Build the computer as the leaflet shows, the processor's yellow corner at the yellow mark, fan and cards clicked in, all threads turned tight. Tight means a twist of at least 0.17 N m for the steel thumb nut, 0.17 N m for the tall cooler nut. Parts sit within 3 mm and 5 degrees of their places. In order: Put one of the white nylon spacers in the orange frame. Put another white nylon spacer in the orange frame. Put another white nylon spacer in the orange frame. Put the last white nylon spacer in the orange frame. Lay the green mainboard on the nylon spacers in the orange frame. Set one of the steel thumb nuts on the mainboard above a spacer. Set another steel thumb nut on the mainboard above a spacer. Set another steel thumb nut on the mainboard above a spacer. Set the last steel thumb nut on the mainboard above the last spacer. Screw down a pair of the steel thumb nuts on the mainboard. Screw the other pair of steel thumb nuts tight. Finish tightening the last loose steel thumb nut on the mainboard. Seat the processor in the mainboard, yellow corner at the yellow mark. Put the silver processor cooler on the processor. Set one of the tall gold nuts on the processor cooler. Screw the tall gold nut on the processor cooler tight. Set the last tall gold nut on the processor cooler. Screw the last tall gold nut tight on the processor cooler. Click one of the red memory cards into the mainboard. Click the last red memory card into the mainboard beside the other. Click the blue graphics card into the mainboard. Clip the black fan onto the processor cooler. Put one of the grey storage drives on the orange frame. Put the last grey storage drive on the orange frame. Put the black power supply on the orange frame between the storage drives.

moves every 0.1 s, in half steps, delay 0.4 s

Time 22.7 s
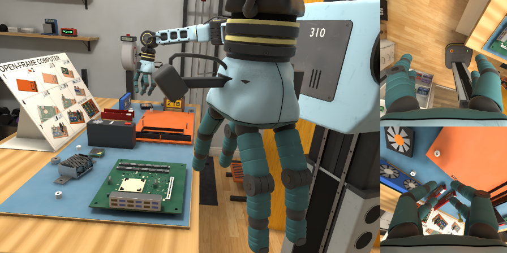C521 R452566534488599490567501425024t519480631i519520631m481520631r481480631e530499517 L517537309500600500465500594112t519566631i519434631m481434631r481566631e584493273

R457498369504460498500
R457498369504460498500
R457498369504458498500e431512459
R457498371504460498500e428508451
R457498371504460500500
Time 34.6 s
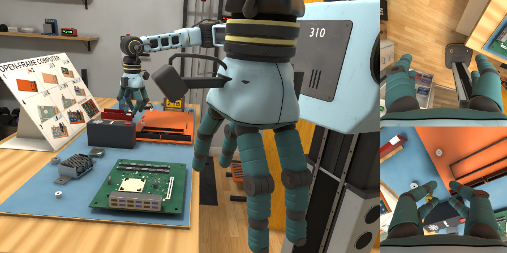C521 R452570478501600500592499460022t519480631i519518630m481519630r481481630e520503513 L517537309500600500465500594112t519566631i519434631m481434631r481566631e584493273

R482496385498418500500
R482498385498418500500
R482498385498416502500
R484498385498416502500
R484498385498418502500
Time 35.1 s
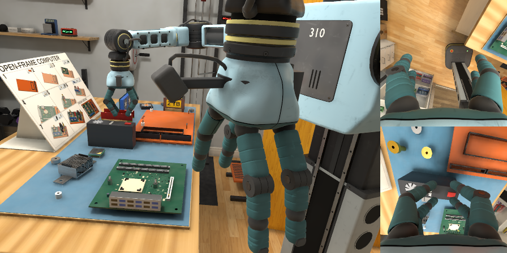C521 R448566455502600501598498519023t519480631i519520631m481520631r481480631e507504504 L517537309500600500465500594112t519566631i519434631m481434631r481566631e584493273

R484500385498418502500
R484500385498418502500
R484500385498418502500
R484500387498418502500
R484504389498416502500
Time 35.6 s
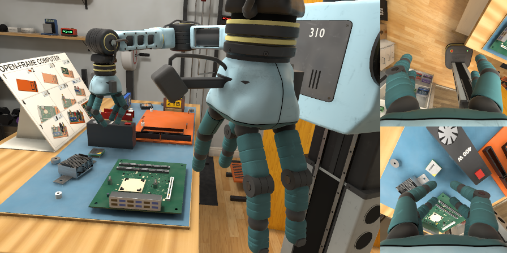C521 R444566433501600501574499567023t519480631i519520631m481520631r481480631e494506490 L517537309500600500465500594112t519566631i519434631m481434631r481566631e584493273

R482514391498416502500
R483532393498420502500
R483550393498422502500
R485570397498426502500
R485582405498432502500
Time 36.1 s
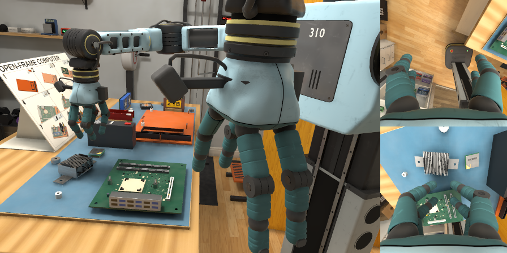C521 R440566407501600501517499599023t519480631i519520631m481520631r481480631e485507471 L517537309500600500465500594112t519566631i519434631m481434631r481566631e584493273

R491580426498446502500
R495568450498462502500
R496544474498478504500
R497522490
R500508500
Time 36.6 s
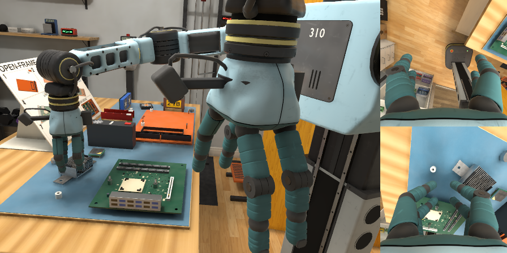C521 R436577387501600500468500595023t519480631i519520631m481520631r481480631e483512447 L517537309500600500465500594112t519566631i519434631m481434631r481566631e584493273

hold
hold
R502500502500500500500
hold
hold
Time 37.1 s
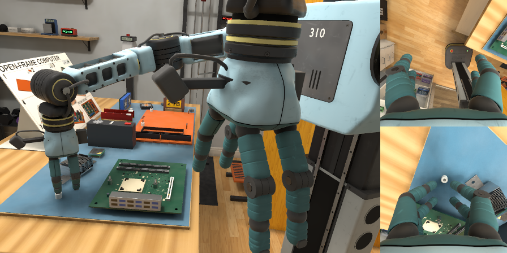C521 R435586380500600500452500588023t519480631i519520631m481520631r481480631e485516437 L518537309500600500465500594112t519566631i519434631m481434631r481566631e584493273

R502498504
hold
R500500504
R500510504
R498522506
R498528506
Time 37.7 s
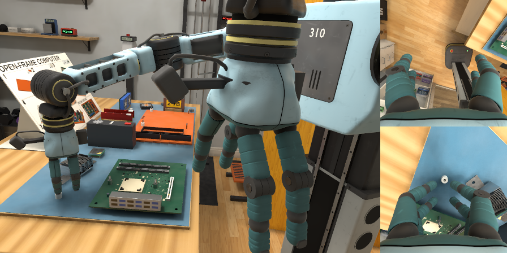C521 R435586380500600500452500587023t519480631i519520631m481520631r481480631e485516437 L518537309500600500465500594112t519566631i519434631m481434631r481566631e584493273

R500528504t500505500i500496500m500496500r500504500
R502522504
R502514502t500505500i500496500m500496500r500504500
Rt500505500i500496500m500496500r500504500
R502502502t500505500i500496500m500496500r500504500
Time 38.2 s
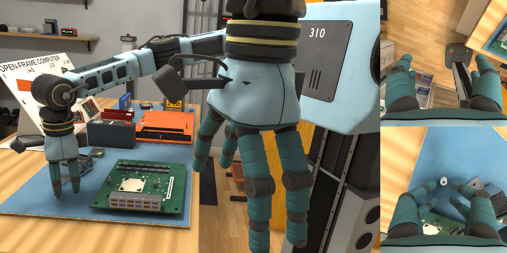C521 R435589380500600500452500587023t519480631i519520631m481520631r481480631e486517436 L518537309500600500465500594112t519566631i519434631m481434631r481566631e584493273

Rt500504500i500496500m500496500r500504500
Rt500499500i500501500m500496500r500504500
Rt500502499i500497499m500499499r500501499
Rt500506497i500491496m500493497r500507497
R502484504t500510496i500485494m500488495r500512495
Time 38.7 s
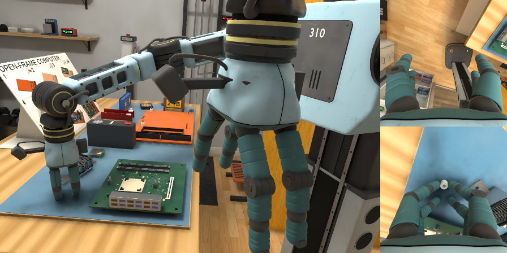C521 R435592380500600500452500587012t519487631i519515631m481514631r481486631e486519435 L518537309500600500465500594112t519566631i519434631m481434631r481566631e584493273

R502452504t500511495i500483493m500487494r500513494
R502416504t500510496m500491496
R502386504r500508496
R502380504
R502390502
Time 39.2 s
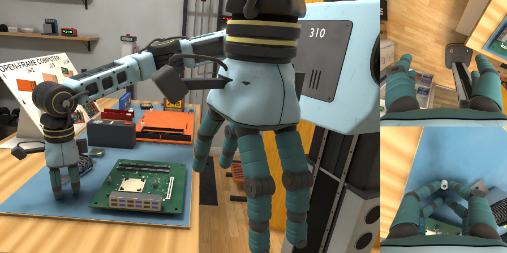C521 R435592380500600500452500588009t519489630i519514631m481507629r481493629e486519435 L517537309500600500465500594112t519566631i519434631m481434631r481566631e584493273

R502418502
R502452502
hold
hold
hold
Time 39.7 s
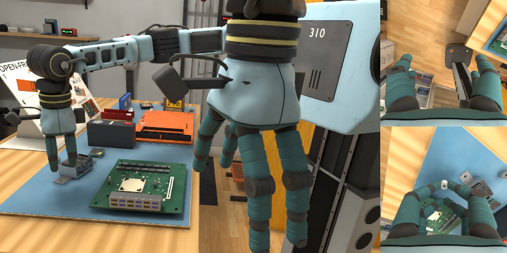C521 R435572381499600500452500588008t519489630i519513630m481506628r481494628e483510440 L518537309500600500465500594112t519566631i519434631m481434631r481566631e584493273

hold
hold
hold
R504500506
hold
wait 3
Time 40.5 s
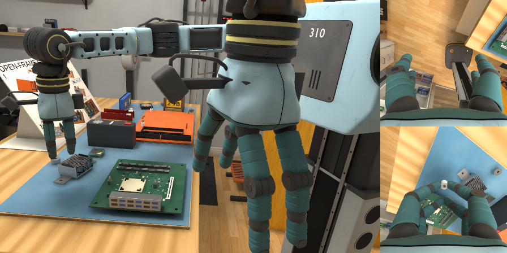C521 R435566381500600500452500588008t519489630i519513630m481506628r481494628e483507440 L518537309500600500465500594112t519566631i519434631m481434631r481566631e584493273

B499496498
B496486493
B491471486
B487458479
B484449475
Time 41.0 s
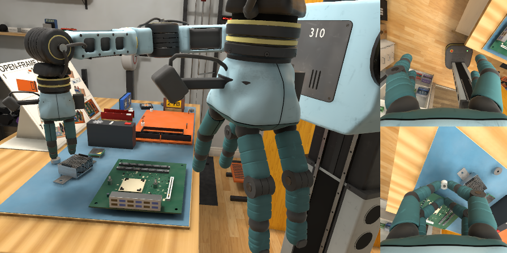C521 R435566381500600500452500587008t519489630i519513630m481506628r481494628e483507441 L518537309500600500465500594112t519566631i519434631m481434631r481566631e584493273

B483446473
B484449474
B487456478
B490468484
B495483492
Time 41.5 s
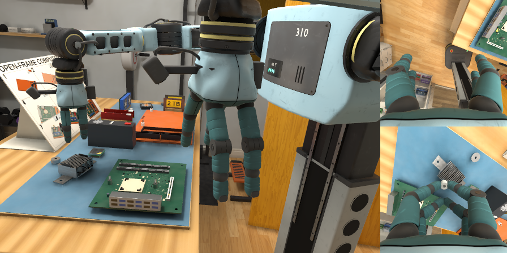C521 R433566408500600500457500590008t519489630i519513630m481506628r481494628e484507466 L511537331500600500470500595112t519566631i519434631m481434631r481566631e575493291

B498491495
B498484492
B496470486
B495456480
B494447475
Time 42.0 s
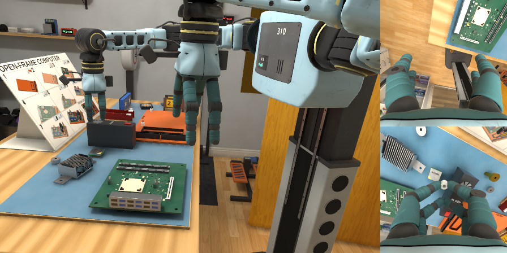C521 R433566441500600500463501593008t519489630i519513630m481506628r481494628e488507493 L505537359500600499477501597112t519566631i519434631m481434631r481566631e567493313

B493444474
B493448476
B494457480
B496470486
B498485493
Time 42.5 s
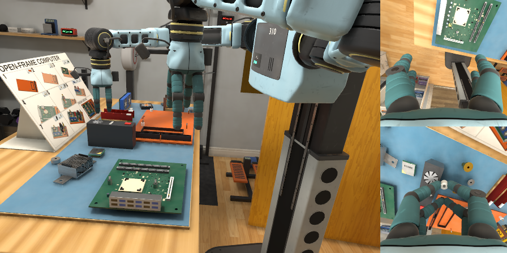C521 R431566461500600501468499595008t519489630i519513630m481506628r481494628e490507517 L500537375500600501482499598112t519566631i519434631m481434631r481566631e557493333

B500491495
B501482491
B502467484
B502454478
B501446475
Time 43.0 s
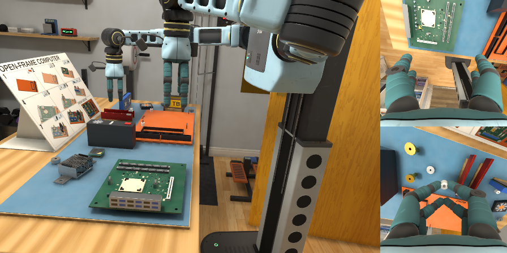C521 R432566498500600500475500597008t519489630i519513630m481506628r481494628e493507542 L494537407500600500489500599112t519566631i519434631m481434631r481566631e549493354

B501444474
B501449476
B501459480
B501472487
B501487494
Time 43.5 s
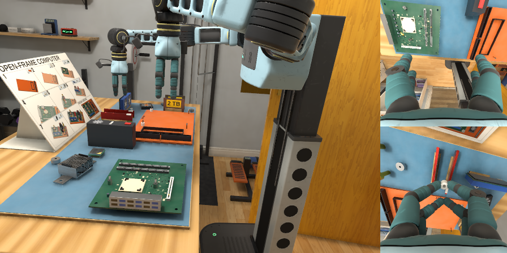C521 R430566525500600500481500598008t519489630i519513630m481506628r481494628e495507568 L486537431500600500495500600112t519566631i519434631m481434631r481566631e538493376

hold
hold
hold
hold
hold
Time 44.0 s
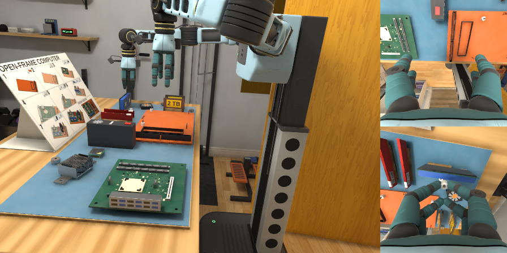C521 R431566554500600500487500599008t519489630i519513630m481506628r481494628e498507591 L482537456500600500502500600112t519566631i519434631m481434631r481566631e531493397

hold
hold
hold
hold
hold
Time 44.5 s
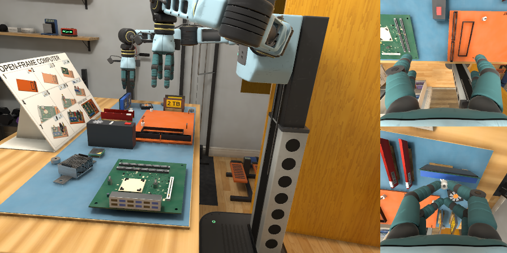C521 R431566553500600500487500599008t519489630i519513630m481506628r481494628e498507591 L482537455500600500502500600112t519566631i519434631m481434631r481566631e530493397

hold
R525504488500490500500
R550508470500478500500
R577514453500466500500
R596516439500458500500
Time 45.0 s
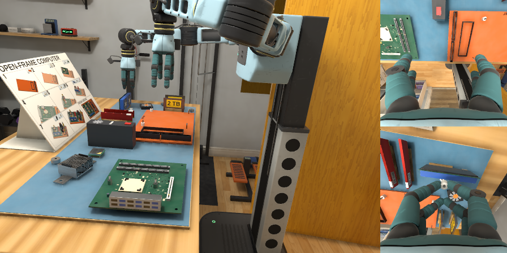C521 R431566553500600500487500599008t519489630i519513630m481506628r481494628e498507591 L482537455500600500502500600112t519566631i519434631m481434631r481566631e530493397

R608518432500454500500
R611520430500452498500
R611522428498450498500
R611522428498450498500
R611520428498450498500
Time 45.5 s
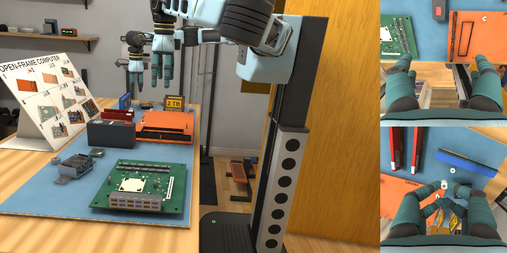C521 R443568545499600501468499595008t519489630i519513630m481506628r481494628e500508596 L482537455500600500502500600112t519566631i519434631m481434631r481566631e530493397

R613520430500450498500
R613520430500448498500
R613522428500448498500
R611522428500450498500
R611520428500450498500t500509497i500483492
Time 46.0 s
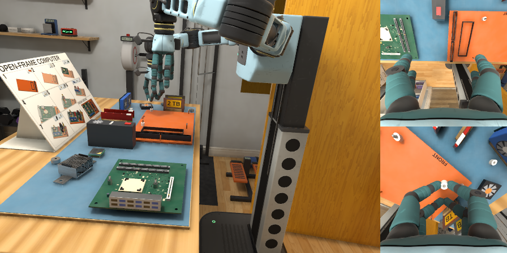C521 R464572531499600500440499580008t519489630i519513630m481506628r481494628e501511598 L482537455500600500502500600112t519566631i519434631m481434631r481566631e530493397

R609520430500452498500
R606520435498452498500
R590516444498460498500
R573512455498468500500
R546506473498480500500
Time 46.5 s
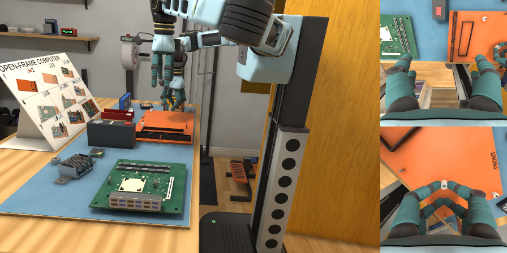C521 R489577515499600501414499551008t519489630i519513630m481506628r481494628e499514591 L482537455500600500502500600112t519566631i519434631m481434631r481566631e530493397

hold
hold
hold
hold
Rt500510496i500484493
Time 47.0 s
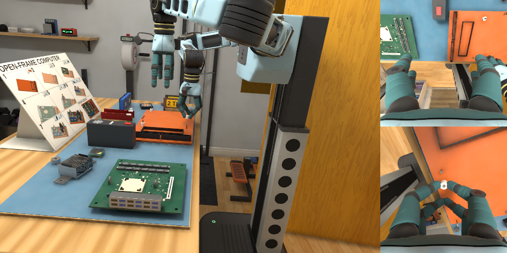C521 R504580504499600500404499528008t519489631i519512630m481506628r481494628e498516581 L482537455500600500502500600112t519566631i519434631m481434631r481566631e530493397

R502502496500500498500
R499504486500500494500
R497508480499500492500
R494510478
R495510484498500496500
R497510492
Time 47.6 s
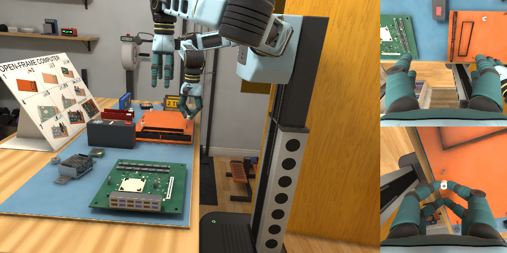C521 R505580504500600500404500527008t519489631i519513630m481506628r481494628e498517580 L482537455500600500502500600112t519566631i519434631m481434631r481566631e530493397

R500510498
R502512502
R502518502
R502524502
R502528502
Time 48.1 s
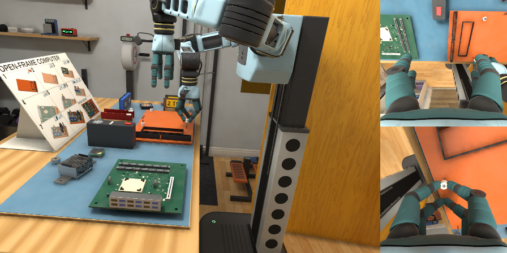C521 R503583500504600499404504528008t519489631i519512630m481506628r481494628e498518577 L482537455500600500502500600112t519566631i519434631m481434631r481566631e530493397

R502526502
R502520502
R502512502
hold
hold
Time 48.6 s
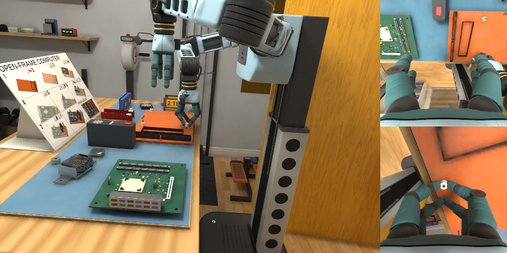C521 R503587500504600499404504528008t519489631i519512630m481506628r481494628e499520576 L482537455500600500502500600112t519566631i519434631m481434631r481566631e530493397

hold
Rt500505498i500492497m500496498r500504498
Rt500499500i500499500m500499500r500499500
Rt500498500i500502500m500502500r500498500
Rt500496500i500504500m500504500r500496500
Rt500494500i500507500m500508501r500493501
Rt500494500i500509501m500509502r500491502
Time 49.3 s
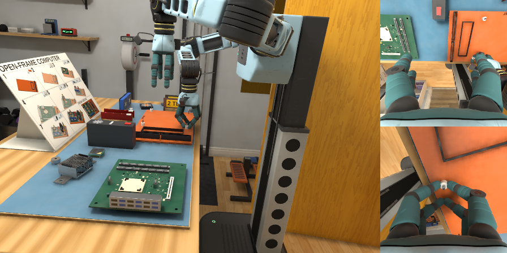C521 R503589500504600499404504528008t519488631i519513630m481506628r481494628e499521576 L482537455500600500502500600112t519566631i519434631m481434631r481566631e530493397

Ri500509501m500508502r500492502
Rt500499500i500509502m500506502r500494502
Ri500508501m500504501
Rm500503501
Ri500506501m500503501
